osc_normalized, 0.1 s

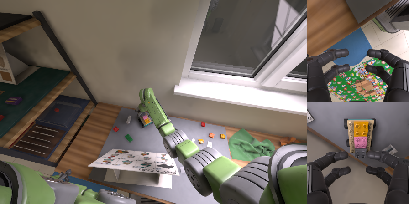R 597 40 131, 18 11 -98, -47 88 2, 35, tips 18 -25 131, 18 25 130, -18 24 130, -18 -24 130. L 151 458 110, 0 0 -100, -76 -66 0, 34, tips 19 25 131, 18 -25 131, -18 -24 130, -18 24 130. Base. Camera 109 -1 882, 61 -3 -79, -5 -100 0

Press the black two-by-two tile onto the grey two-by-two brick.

[-0.116, -0.124, 0.055, 0.008, -0.010, 0.192, 0.46, 0.000, 0.000, 0.000, 0.000, 0.000, 0.000, 0.000, 0.000, 0.000, 0.000, 0.000, 0.000, 0.000, 0.000, 0.000, 0.000, 0.000, 0.000, 0.46, 0.000, 0.000, 0.000, 0.000, 0.000, 0.000, 0.000, 0.000, 0.000, 0.000, 0.000, 0.000, 0.000, 0.000, 0.000]
